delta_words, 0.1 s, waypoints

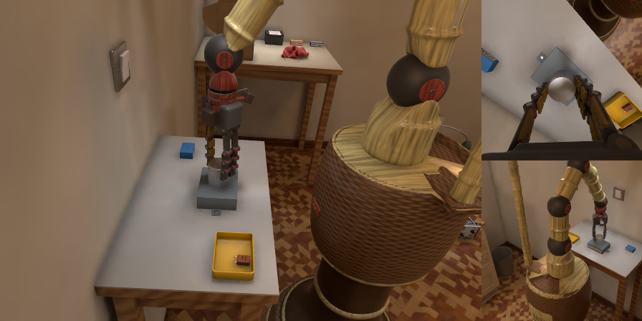R -26 471 694, -1 100 1, 70 1 -71, 53. Camera 566, 3 55 84, 100 -6 0

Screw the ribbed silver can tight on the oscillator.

R right 1 cw 39 close 9
